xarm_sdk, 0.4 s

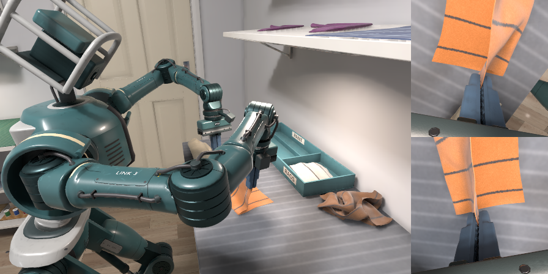R 486 -100 85, -7 12 -99, 95 31 -3, 2. L 427 122 84, 1 -13 -99, -95 -31 3, 2. Base. Camera 303 -709 498, 10 92 -39, 99 -13 -7
right.set_servo_cartesian([485.5, -100.0, 85.4, -178.2, -7.9, 107.5])
right.set_gripper_position(14)
left.set_servo_cartesian([427.1, 122.0, 84.5, 178.4, -7.6, -71.8])
left.set_gripper_position(13)
base.move(0.0, 0.0, 0.0)

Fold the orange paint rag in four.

right.set_servo_cartesian([499.0, -95.2, 68.3, -172.2, -7.6, 106.8])
right.set_gripper_position(0)
left.set_servo_cartesian([442.9, 127.4, 67.1, 172.1, -7.2, -70.6])
left.set_gripper_position(0)
